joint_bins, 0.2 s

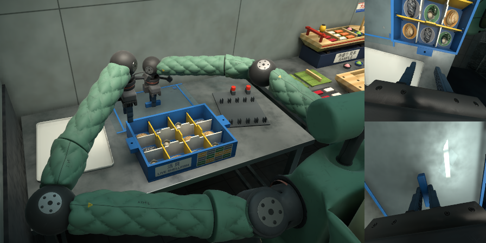R joints 103 -9 -112 48 -64 81 -37, 922 262 29, 0 0 -100, -100 -1 0, 16. L joints 127 75 -103 115 108 -106 -50, 604 468 231, 0 0 -100, -100 3 0, 47. Torso joints 468. Base. Camera -316 689 929, 71 -34 -61, -41 -91 4

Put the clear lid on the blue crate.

134 129 132 127 130 134 127 0 128 128 128 129 128 128 128 109 128 128 128 128
